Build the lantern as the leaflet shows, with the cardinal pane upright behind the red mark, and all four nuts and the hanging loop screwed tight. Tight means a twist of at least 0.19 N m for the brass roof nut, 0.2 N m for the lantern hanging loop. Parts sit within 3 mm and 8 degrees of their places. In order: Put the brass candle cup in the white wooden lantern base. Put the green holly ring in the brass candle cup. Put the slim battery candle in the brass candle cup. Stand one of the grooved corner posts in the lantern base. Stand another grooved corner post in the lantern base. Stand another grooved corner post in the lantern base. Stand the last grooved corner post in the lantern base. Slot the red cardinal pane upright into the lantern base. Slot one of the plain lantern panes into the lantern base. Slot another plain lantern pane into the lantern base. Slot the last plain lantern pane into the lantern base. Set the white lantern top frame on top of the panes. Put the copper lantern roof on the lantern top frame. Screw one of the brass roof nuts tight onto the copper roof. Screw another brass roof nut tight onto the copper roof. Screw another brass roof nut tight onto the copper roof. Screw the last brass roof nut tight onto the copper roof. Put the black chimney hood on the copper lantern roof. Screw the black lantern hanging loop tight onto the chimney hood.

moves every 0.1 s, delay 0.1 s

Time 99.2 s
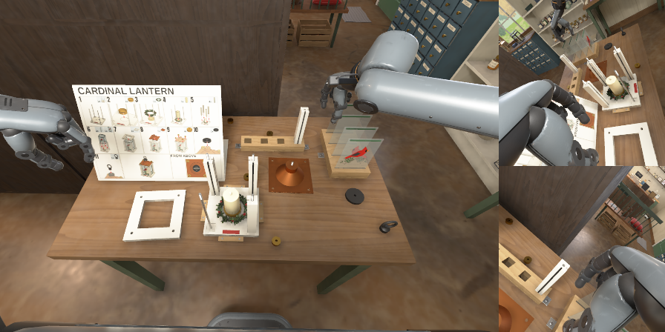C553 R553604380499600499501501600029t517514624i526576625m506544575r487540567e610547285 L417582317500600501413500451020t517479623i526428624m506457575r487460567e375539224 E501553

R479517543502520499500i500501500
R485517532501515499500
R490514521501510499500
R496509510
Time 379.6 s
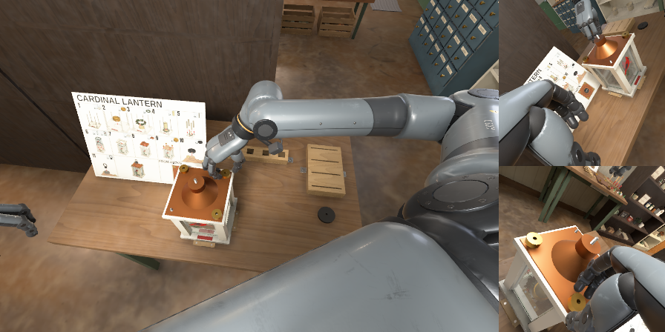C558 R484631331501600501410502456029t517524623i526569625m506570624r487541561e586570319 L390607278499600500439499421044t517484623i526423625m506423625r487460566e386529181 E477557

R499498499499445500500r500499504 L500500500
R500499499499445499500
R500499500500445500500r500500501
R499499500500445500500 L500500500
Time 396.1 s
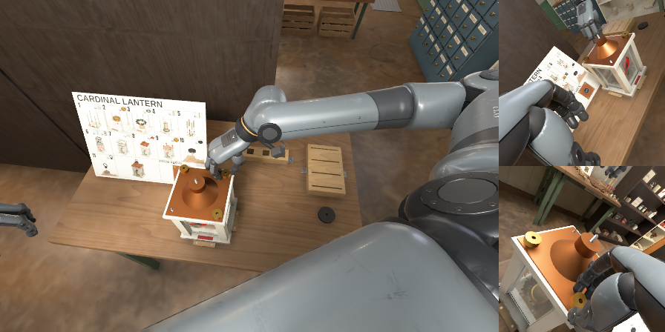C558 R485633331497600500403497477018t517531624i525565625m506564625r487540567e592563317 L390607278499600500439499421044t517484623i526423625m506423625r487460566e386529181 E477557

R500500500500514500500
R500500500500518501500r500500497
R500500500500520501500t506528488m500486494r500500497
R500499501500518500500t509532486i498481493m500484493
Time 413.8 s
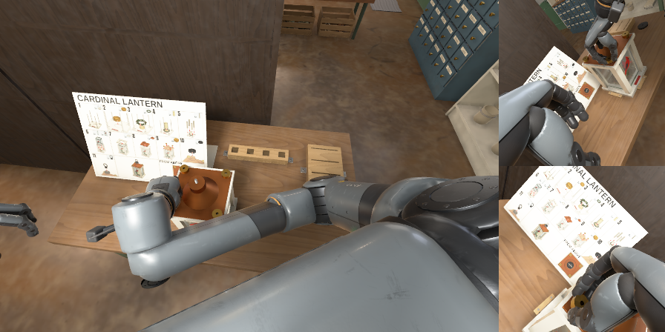C558 R451633306500600500487500599015t517530624i525560625m506563624r486543557e539611299 L390607279499600500439499421044t517484623i526423625m506423625r487460566e387529181 E477557

R501500500500500499500
hold
R501500499t501509498i500495498m500496499
R502499499500497500500t500501500i500499500m500499500
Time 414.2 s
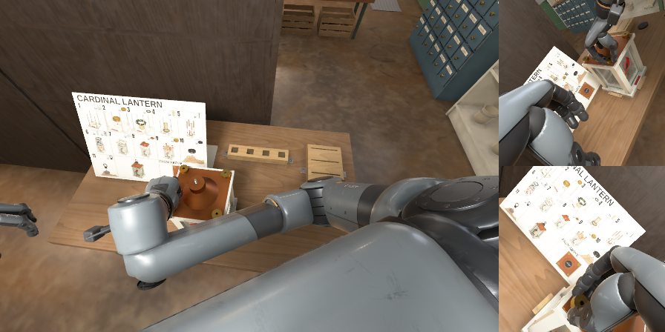C558 R451633306501600500487500599015t517530624i525560625m506563624r486543557e538611299 L390607278499600500439499421044t517484623i526423625m506423625r487460566e386529181 E477557

R502497500500489500500t500499500i500501500m500501500
R502494500500475500500t500498500i500501500m500502500e521488520
R501493499500462500500t500498500i500501500e532481528
R501495499500453500500t500497500i500502500m500503500e539476529
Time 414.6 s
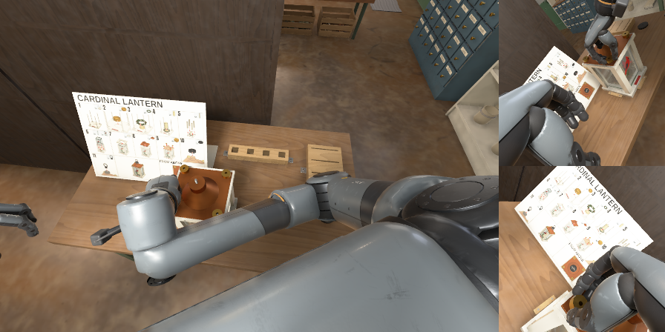C558 R451632306501600501454500589020t518528624i525563626m506565625r486543557e546607307 L390607279499600500439500421044t517484623i526423625m506423625r487460566e386529181 E477557

R501497500500449500500t500495500i501509499m500506500r500499503e541472527
R501498500499449501500t499496500i501509499m500504500r500498506
R501499500499449501500r500497507
R500499500499448501500i500501500r500499506
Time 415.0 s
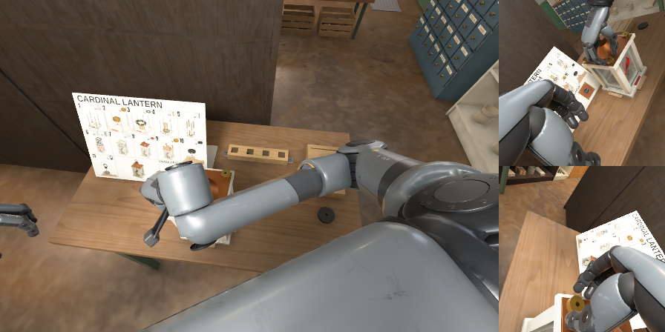C558 R451631306501600501409501542030t517524624i526571625m506570625r487541561e561594317 L390607278499600500439499421044t517484623i526423625m506423625r487460566e386529181 E477557

R500498500499448501500r500500504
R500498501499449501500r500500503
R500499502499449500500
R500499502499449500500
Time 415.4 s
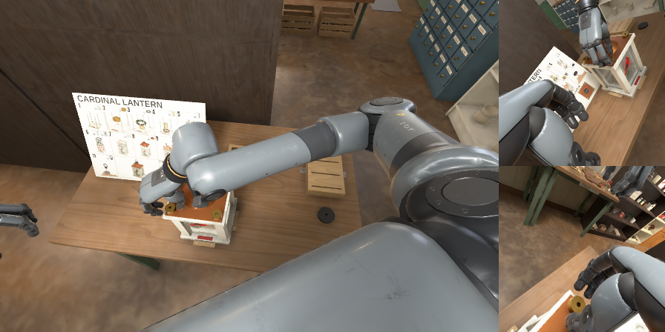C558 R451631306500600501406501466031t517523624i526571625m506570625r487540566e559575328 L390607278499600500439499421044t517484623i526423625m506423625r487460566e386529181 E477557

R499498500499449501500
R499497499499449501500
R499498499499448500500
R499498500499448499500
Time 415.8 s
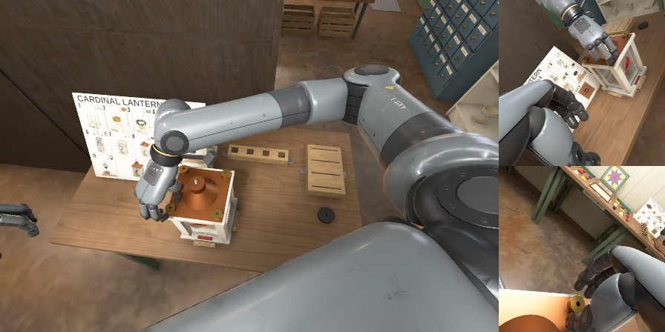C558 R451631306499600501455500411031t517523624i526570625m506570625r487540567e544570332 L390607278499600500439499421044t517484623i526423625m506423625r487460566e386529181 E477557

R499499500500448499500
R499499500500448500500
R500499500500452499500
R500499500500459499500
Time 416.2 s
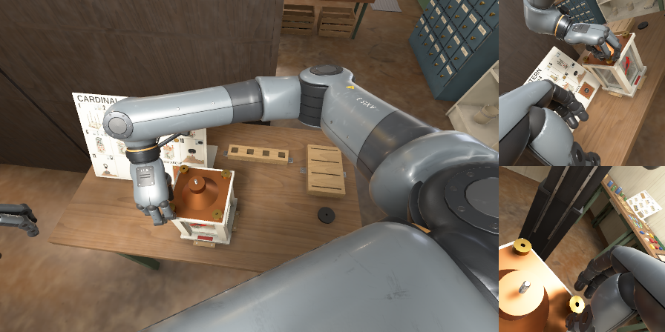C558 R451630306498600499529500404031t517523624i526570625m506570625r487540567e525569329 L390607278499600500439499421044t517484623i526423625m506423625r487460566e386529181 E477557

R500499500500470500500
R500500500500485500500
hold
hold
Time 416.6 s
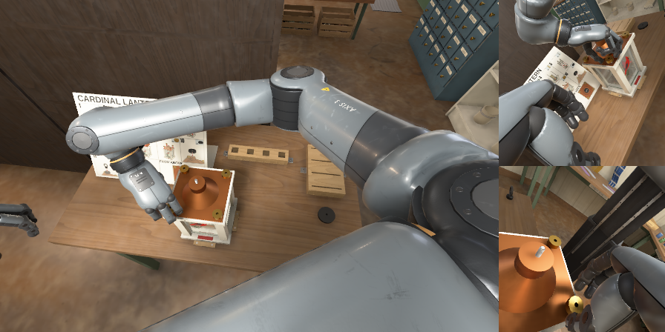C558 R451630306499600499561500421031t517523624i526570625m506570625r487540567e519568327 L390607279499600500439499421044t517484623i526423625m506423625r487460566e386529181 E477557

hold
R500503499501500499500t500506500i499494500m500495500
R501507499
R501506500501501500500t500506500i499494500m500495500
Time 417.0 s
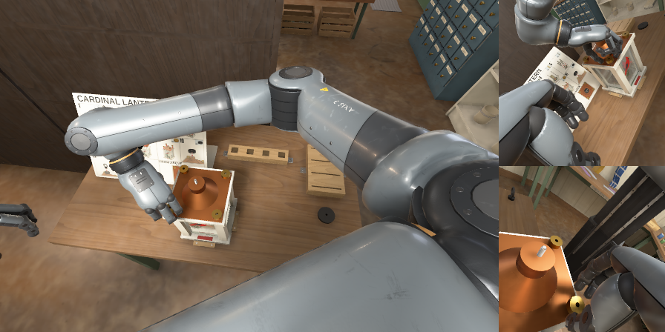C558 R451631306500600500561500421026t517525624i525568625m506568625r487540567e518569327 L390607278499600500439499421044t517484623i526423625m506423625r487460566e386529181 E477557

R500503500t500501500i499494500m500495500e501498501
R501502500500502500500i499494500m500495500e500498501
R501501500500505500500i500499500m500495500
R500500500500511500500t500503499i500497499m500499499
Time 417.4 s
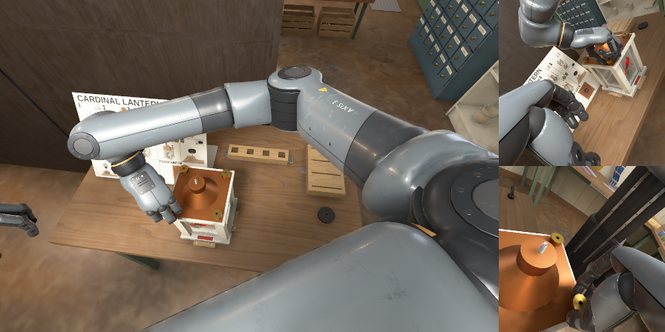C558 R451633306500600500559500419019t516526624i525562625m506562625r487540567e519569327 L390607278499600500439499421044t517484623i526423625m506423625r487460566e386529181 E477557

R500500500500519500500t501510498i500496499m500498499r500500499
R500500500500533500500t502516496i499492498m500495498r500500497
R501500500500547501500t503519495i499491497m500493497e540505510
R501500500499553501500r500500497
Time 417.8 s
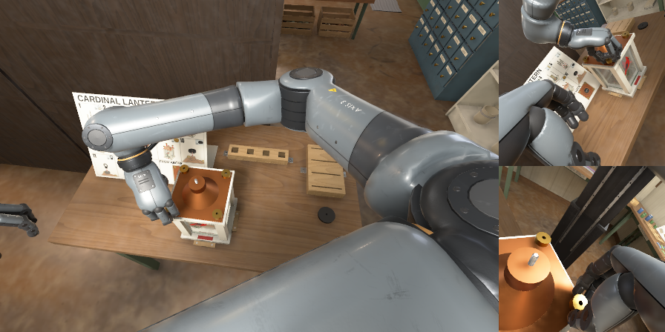C558 R451633306500600501513501401017t516529624i525562625m506562625r487540564e530571330 L390607278499600500439500421044t517484623i526423625m506423625r487460566e387529181 E477557

R501500500499553501500i499490497m500492497r500500497
R500501500500553500500r500500497
R500501500500553500500r500500497
R500501500500552500500
